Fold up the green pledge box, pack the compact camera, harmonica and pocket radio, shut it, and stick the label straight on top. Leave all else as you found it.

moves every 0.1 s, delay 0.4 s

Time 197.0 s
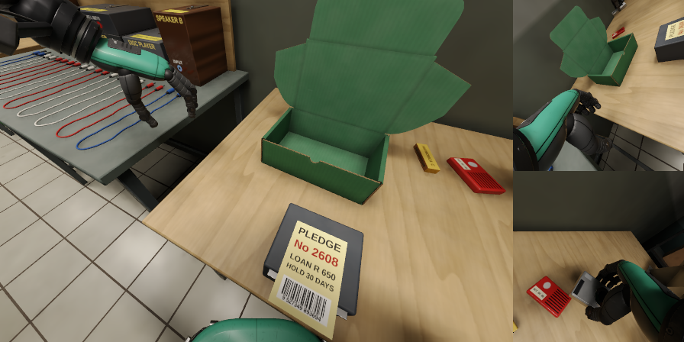C550 R641549296501600501599499511052t516513624i521580625m504580625r488580622l473577609e633527213 L462548326508600506407509464062t515492625i521415625m504415625r488414621l473412610e388535256 E500530

R462499502500490501500
R467499508499491501500e500496521
R475499508499494501500e500494518
R484500506499496501500e500496512
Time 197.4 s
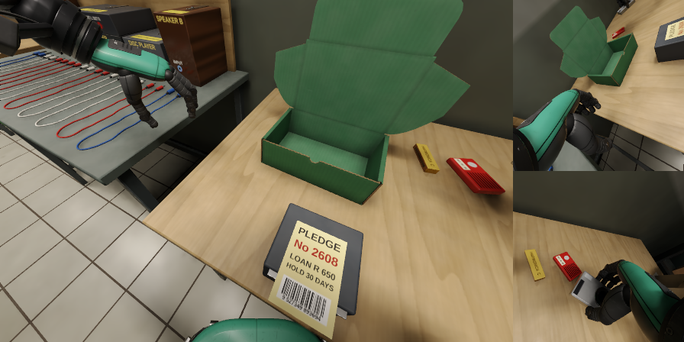C550 R619548287501600500595499530052t516513624i521580625m504580625r488580622l473577609e633527207 L462548326508600506407509464062t515492625i521415625m504415625r488414621l473412610e388535257 E500530

R490500505500497501500e499498508
R492499505e500500507
R492499505500498500500e499499507
R492499505500497500500e499498506
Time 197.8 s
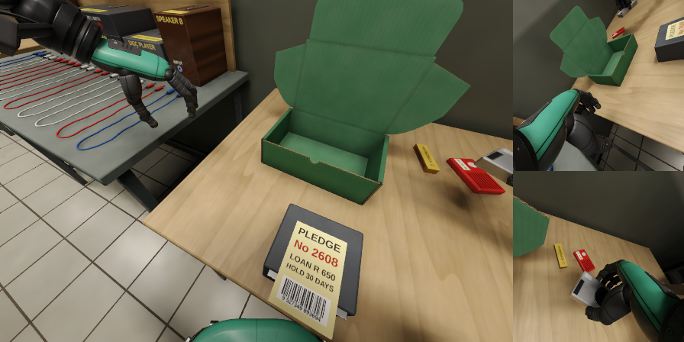C550 R606548289501600500591499542052t516513624i521580625m504580625r488580622l473577609e633525214 L462548326508600506407509464062t515492625i521415625m504415625r488414621l473412610e388535256 E500530

R493500504e499498505
R494499504500498500500e499494504 Le499499499
R492498505500498500500e499489504
R490499505500497500500e498489505
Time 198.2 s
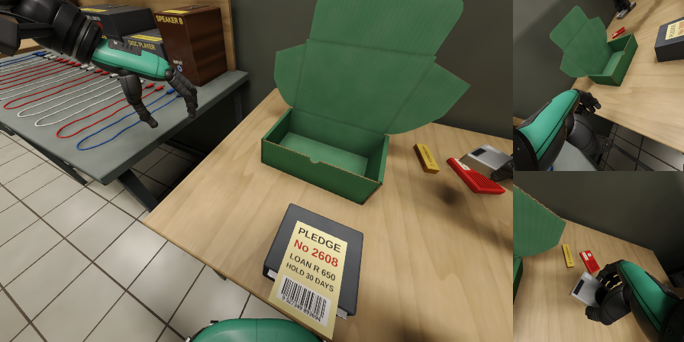C550 R602548291500600500589500545052t516513624i521580625m504580625r488580622l473577609e633525218 L462548326508600506407509464062t515492625i521415625m504415625r488414621l473412610e388535256 E500530

R490498505501497500500
R491499505
R485498509500496501500
R470499518500491501500
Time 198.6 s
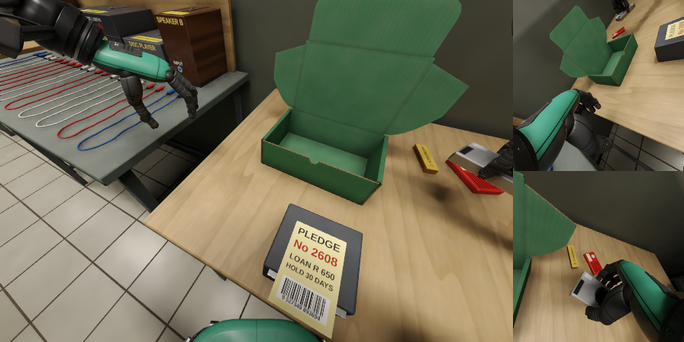C550 R599548293500600499588500548052t516513624i521580625m504580625r488580622l473577609e633522220 L462549326508600506407509464062t515492625i521415625m504415625r488414621l473412610e388534256 E500530

R457499526500487500500
R451499530500486500500
R450499530501485501500
R451499530501485502500
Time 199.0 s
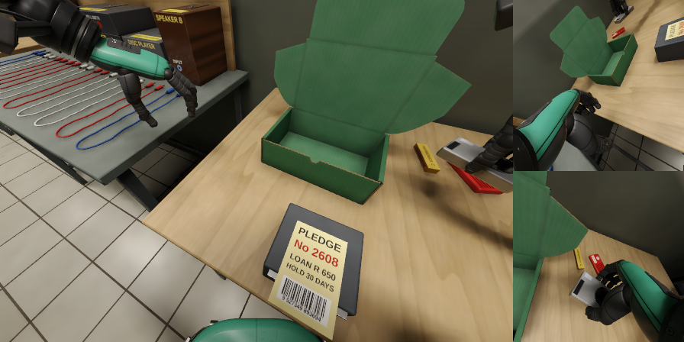C550 R595548296500600500585500552052t516513624i521580625m504580625r488580622l473577609e631512221 L462548326508600506407509464062t515492625i521415625m504415625r488414621l473412610e388534256 E500530

R452499529501485502500
R452499529501486501500e471485534
R452501528501486501500t499529494i500483498r500495500e477498538
R454507527501486501500e482511541
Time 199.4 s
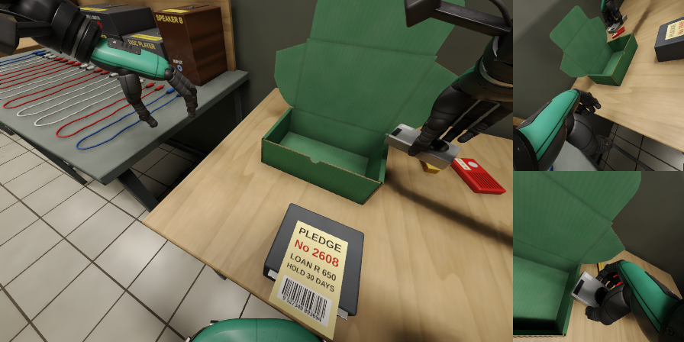C550 R576548307501600499574500567052t516513624i521580625m504580625r488580622l473577609e618490232 L462548326508600506407509464062t515492625i521415625m504415625r488414621l473412610e388534256 E500530

R463519523501489501500e490523540
R478536514e498533535
R492545506e501530525
R499545501e501522516
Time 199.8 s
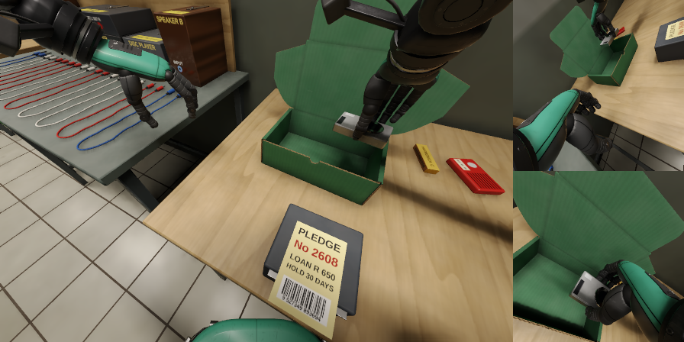C550 R556548320501600499558500581052t516513624i521580625m504580625r488580622l473577609e606484247 L462548327508600506407509464062t515492625i521415625m504415625r488414621l473412610e388534256 E500530

R500537500e503520512
R500529499e504520510
R501520499t501530493m500491498
R501509500500500500500
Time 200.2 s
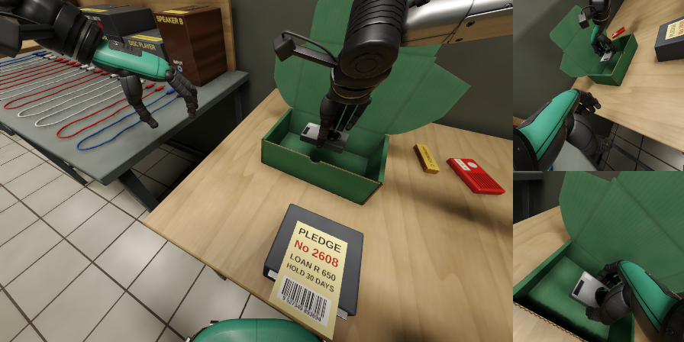C550 R545561327500600500550500586052t515513624i521580625m504581625r487580622l473577609e603494261 L462549326508600506407509464062t515492625i521415625m504415625r488414621l473412610e388534256 E500530

hold
R500499499
hold
hold
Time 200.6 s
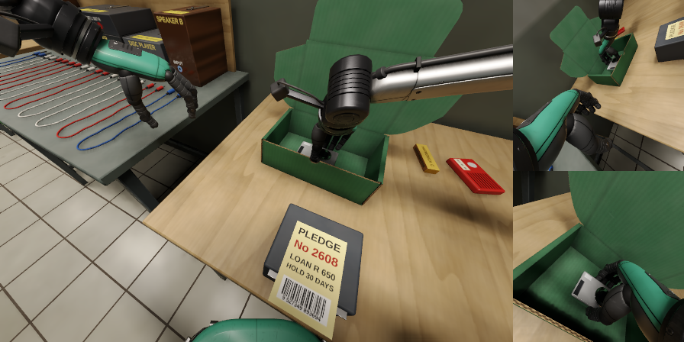C550 R545575327500600500550500586052t515513624i521580625m504580625r487580622l473577609e604502266 L462548326508600506407509464062t515492625i521415625m504415625r488414621l473412610e388534256 E500530

R500501500
R500503500
R500504500
R500503500
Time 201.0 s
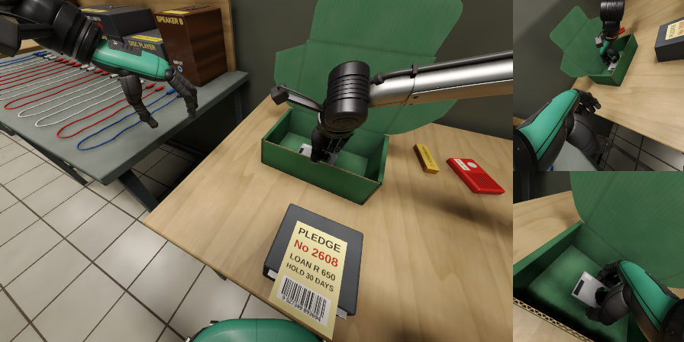C550 R545575327500600500550500587052t515513624i521580625m504581625r487580622l473577609e604502266 L462548326508600506407509464062t515492625i521415625m504415625r488414621l473412610e388534256 E500530

R500503500
R500503499t502529493
R500504499
R500505499
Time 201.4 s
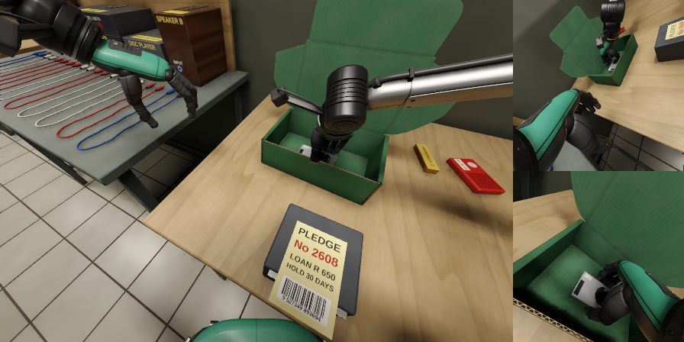C550 R545577327500600500550500587052t515513624i521580625m504581625r487580622l473577609e604502266 L462548326508600506407509464062t515492625i521415625m504415625r488414621l473412610e388534256 E500530

R500499500
hold
hold
hold
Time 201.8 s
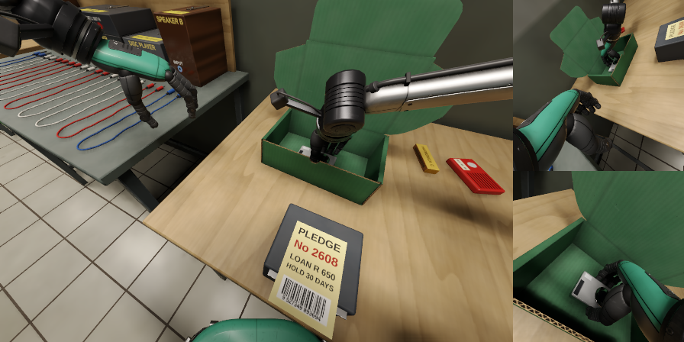C550 R545578327500600501550499587052t515513624i521580625m504580625r487580622l473577609e604503267 L462548326508600506407509464062t515492625i521415625m504415625r488414621l473412610e388534256 E500530

hold
hold
Rt500515498i500491499m500496499r500497500
Rt500501500i500500501m500499500r500500501
Rt500499500i500501500m500501500r500501500l500501500
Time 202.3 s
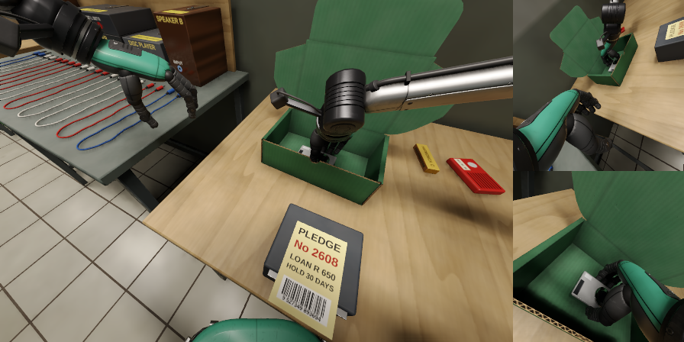C550 R545578327500600500550500587052t516513624i521580625m504580625r487580622l473577609e604502267 L462548326508600506407509464062t515492625i521415625m504415625r488414621l473412610e388534256 E500530

Rt500499500i500502500m500502500r500502500l500502500
Rt500499500i500502500m500502500r500503499l500503500
Rt500498500i500503500m500503500r500503500l500504500
Rt500492500i500507500m500508500r500508500l500512500
Ri500507499m500508500r500508500
Rt499495500m500505500
Rm500501500l500503499
hold
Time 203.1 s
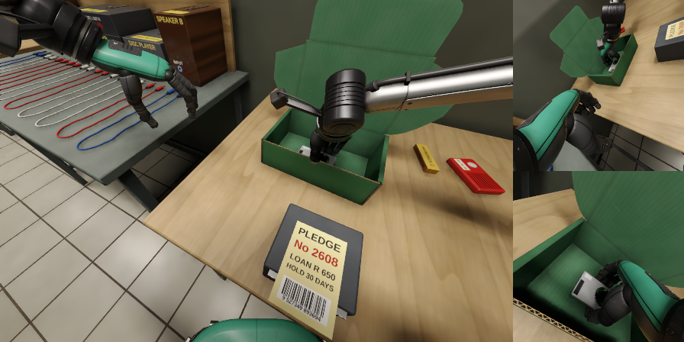C550 R545578327500600500550500587059t516509624i521584626m504584625r487584622l473581609e604502267 L462548326508600506407509464062t515492625i521415625m504415625r488414621l473412610e388534256 E500530

hold
Rt500501500
R500500499
hold
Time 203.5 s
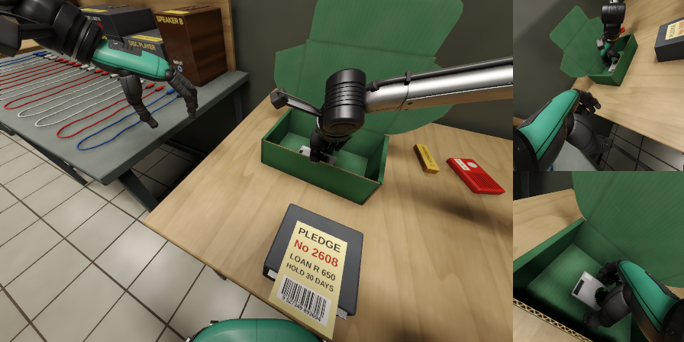C550 R545578327500600500550500587072t515503624i522591625m504590625r487591622l473591608e604502267 L462548326508600506407509464062t515492625i521415625m504415625r488414621l473412610e388534256 E500530

R500500499
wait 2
R500481500500504500500t500498500i499501500m500502500r500502500l500501499
R501461500500509500500t500497500i499503500m500503500r500503500l500502499
R501449499500512500500
R504449497499513500500
R515456490499513500500e504488487
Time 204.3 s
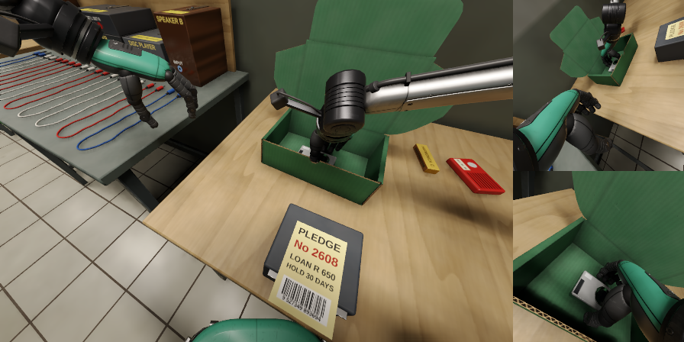C550 R545577327500600500551500586072t515503624i521591625m504590625r487591622l473593608e604502267 L462548326508600506407509464062t515492625i521415625m504415625r488414621l473412610e388534256 E500530

R528466483499513499500e516495481
R539480476500513499500
R544491473500514500500
R546497471499514500500
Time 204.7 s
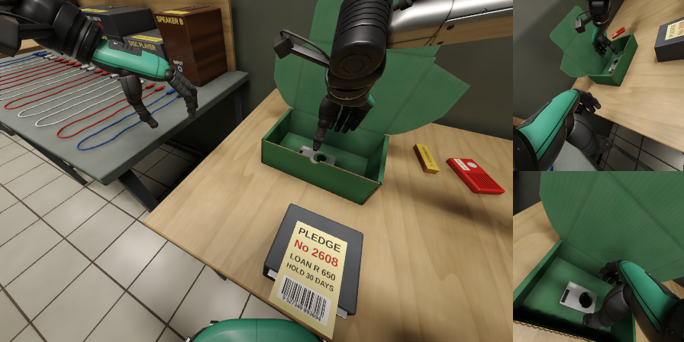C550 R547557326500600500565500576077t515501624i521593625m504593625r487594622l473592608e602495263 L462548326508600506407509464062t515492625i521415625m504415625r488414621l473412610e388534256 E500530

R546498472499514499500
R546499472499513499500
R546499471500513499500e524516464
R547499471500514499500e521513460
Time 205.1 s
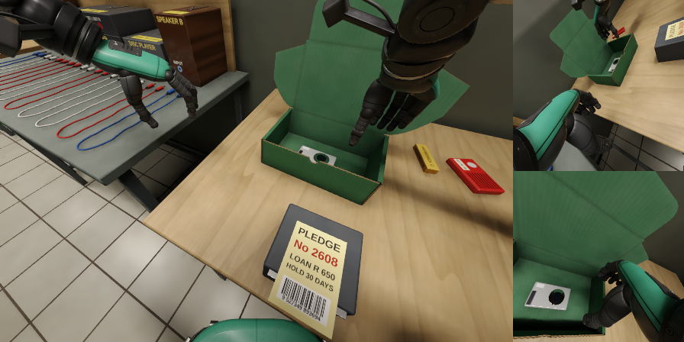C550 R563550316499600500579500562077t515501624i521593625m504593625r487594622l473592608e611495253 L462548326508600506407509464062t515492625i521415625m504415625r488414621l473412610e388534256 E500530

R547498471499514499500e518517461
R547498474499514499500e517525465
R548499480499513499500e515532471
R549500494499513499500e510526481
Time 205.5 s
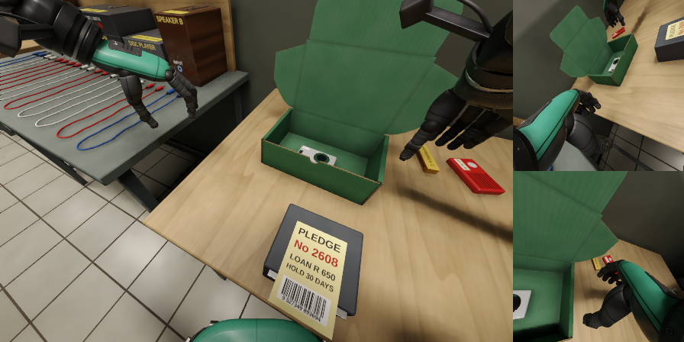C550 R582549303499600501589500546077t515501624i521593625m504593625r487594622l473592608e623502239 L462548326508600506407509464062t515492625i521415625m504415625r488414621l473412610e388534256 E500530

R549502508499513499500e503509491
R548503520499514498500e496480495
R546502528500514498500e487457502
R545501531500514499500e483454511
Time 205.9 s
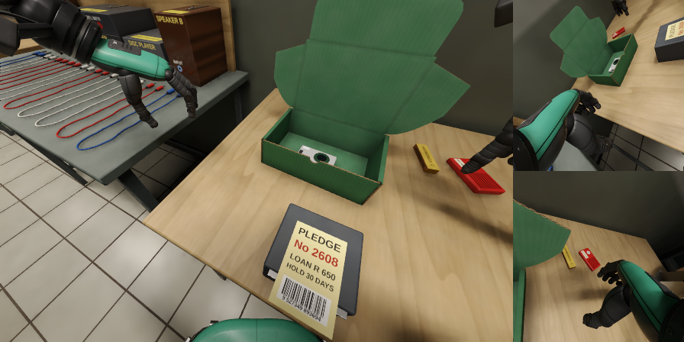C550 R601549294499600500596501528077t515501624i521593625m504593625r487594622l473592608e631513224 L462548326508600506407509464062t515492625i521415625m504415625r488414621l473412610e388534256 E500530

R544502532501513499500e484468520
R541510530501512499500
R537520527501510499500
R525528518501506499500
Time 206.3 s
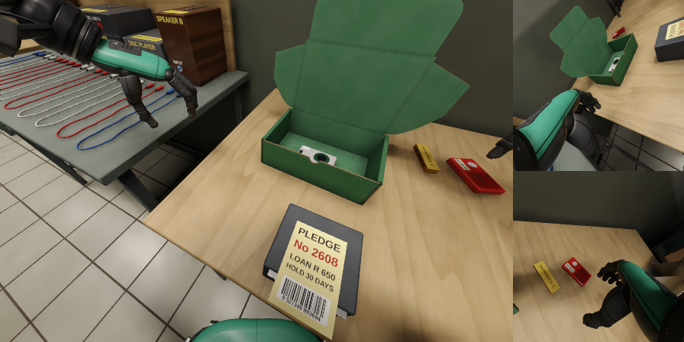C550 R621549302499600499600501508077t515501624i521593625m504593625r487594622l473592608e629508222 L462548326508600506407509464062t515492625i521415625m504415625r488414621l473412610e388534256 E500530

R512533508
R504531502
R501525500
R500514500
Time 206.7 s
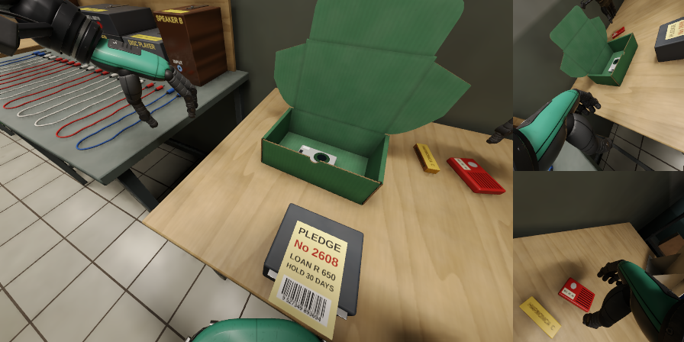C550 R637555314499600499600501492077t515501624i521593625m504593625r487594622l473592608e624499231 L462548326508600506407509464062t515492625i521415625m504415625r488414621l473412610e388534256 E500530

R500505500
hold
hold
R501510500
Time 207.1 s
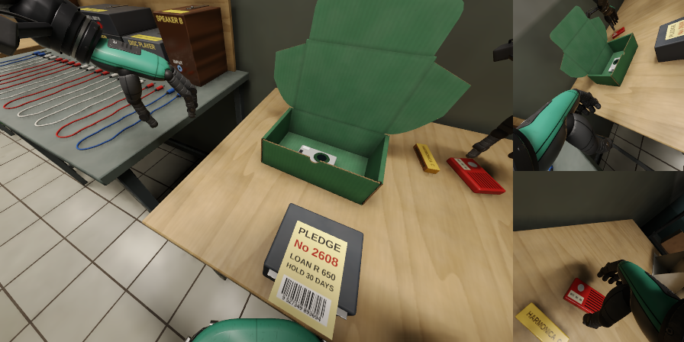C550 R638567315499600499600501491077t515501624i521593625m504593625r487594622l473592608e625502234 L462548326508600506407509464062t515492625i521415625m504415625r488414621l473412610e388534256 E500530

R502520500
R502523500
R501520500
R500515500500501500500
R500511500
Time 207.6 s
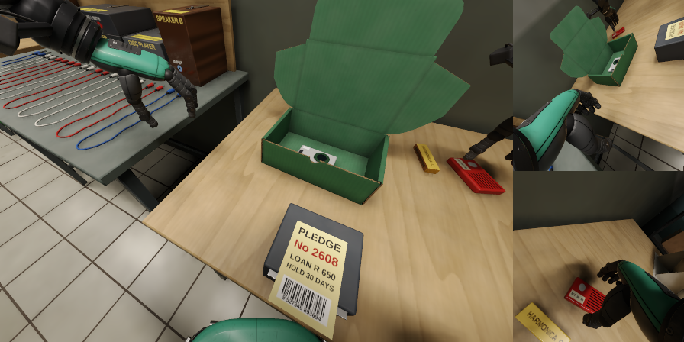C550 R639569315500600500600500492077t515501624i521593625m504593625r487594622l473592608e625503235 L462548326508600506407509464062t515492625i521415625m504415625r488414621l473412610e388534256 E500530

R500506500
hold
hold
hold
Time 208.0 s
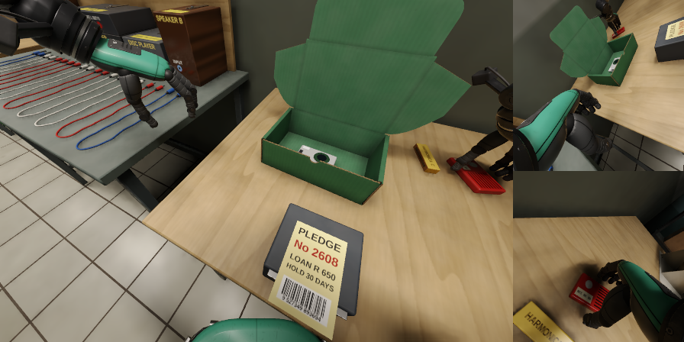C550 R639577315500600499600500491077t515501624i521593625m504593625r487594622l473592608e625505237 L462548326508600506407509464062t515492625i521415625m504415625r488414621l473412610e388534256 E500530

Rt500506500i500493500m500495500r500496500l499494501
Rl499494501
Rt500506500i500493500m500495500l499496500
Rt500506500i500494500m500495500r500496500l499501499
Rt500505500i500494500m500495500l499503498
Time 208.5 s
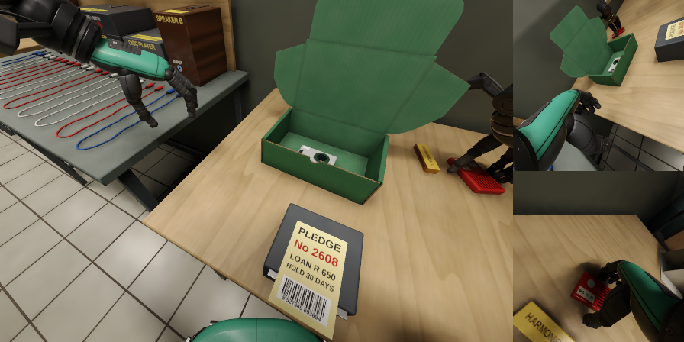C550 R639579315500600499600500491077t515501624i521593625m504593625r487594622l473591608e625505237 L462548326508600506407509464062t515492625i521415625m504415625r488414621l473412610e388534256 E500530

Rt500505500i501494500m500495500r500496500l499505498
Rt500505500i501494500m500495500r500496500l499508498
Rt500500501i500500501m500495500r500496500
Ri500501500m500495500r500495500
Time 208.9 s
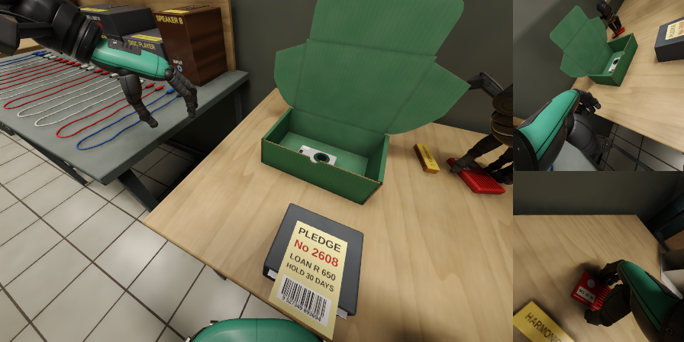C550 R639579315500600499600500491061t515509624i520584625m504586625r487588622l473582611e625505237 L462548326508600506407509464062t515492625i521415625m504415625r488414621l473412610e388534256 E500530

Rt500506500i500497500m500499500r500493500
Rt501519498i500491499m500498499r500493500
Rt502529494i499486498m500495498l500499500
Rt502531494i499485498m500493499r500496499
